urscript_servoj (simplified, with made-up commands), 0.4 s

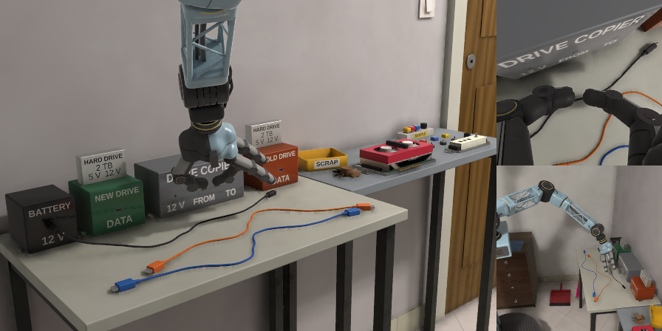R joints -40 81 -57 91 75 26 86, 867 -77 855, 33 -41 -85, -64 -76 12, 9, tips 0 -17 158, 30 124 157, 0 15 160, -30 124 157. Torso joints 645. Camera 56 865 1242, 58 -77 -27, -80 -60 -2
servoj([-0.6933, 1.4210, -1.0012, 1.5915, 1.3114, 0.4527, 1.5078])
rq_move(240)
set_thumb([0.000, -0.017, 0.158])
set_index([0.030, 0.124, 0.157])
set_middle([0.000, 0.015, 0.160])
set_ring([-0.030, 0.124, 0.157])
set_torso([0.645])

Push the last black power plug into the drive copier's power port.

servoj([-0.5804, 1.3960, -0.9730, 1.6472, 1.3572, 0.4164, 1.4232])
set_thumb([0.000, -0.018, 0.158])
set_torso([0.646])
